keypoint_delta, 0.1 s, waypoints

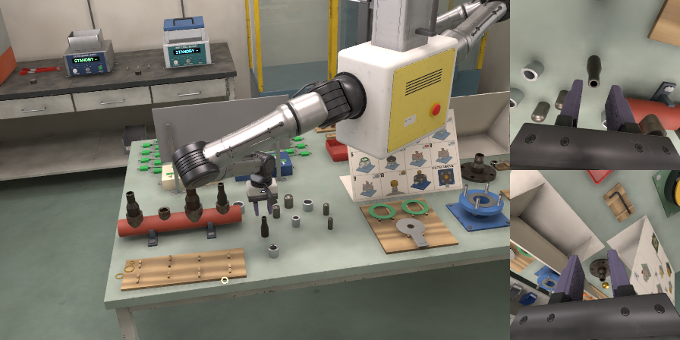R 514 707 1839, 0 100 0, 35 0 94, 34. L -27 937 1371, 0 100 0, -99 0 -13, 33. Base. Camera 1045, -3 50 87, 100 6 0

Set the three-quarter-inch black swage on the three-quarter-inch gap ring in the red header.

R500500501500501499499501499 L501539501500501501500500501 B500500500
